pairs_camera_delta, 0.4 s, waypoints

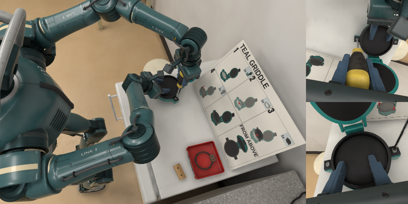R 47 -71 963, 59 -2 80, 51 79 -36, 45. L 112 -86 818, -4 44 89, -36 -84 40, 29. Base. Camera 1743, 4 -43 -90

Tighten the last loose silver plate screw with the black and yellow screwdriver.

R: position x=-1 y=+5 z=+8 rotation rx=-0.5 ry=-1.0 rz=+0.5 | L: position x=-4 y=-3 z=+2 rotation rx=+2.3 ry=-24.4 rz=-49.2 grip=-28 | base forward=+0 left=+0 turn_left=+0.0
